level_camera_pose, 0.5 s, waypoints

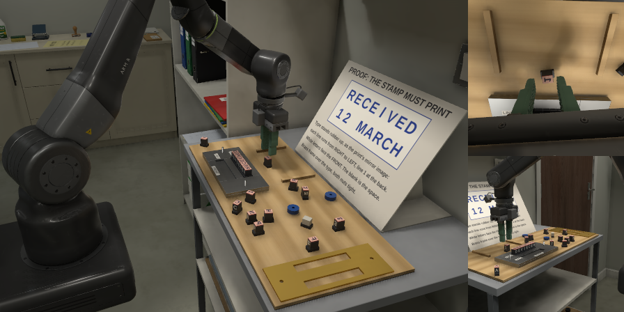R 94 490 991, 0 100 0, 42 0 -91, 30. Base. Camera 554, 0 46 89, 100 0 0
R524623498500600500542500409030 B500500500

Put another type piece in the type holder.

R525630497500600500546500411030
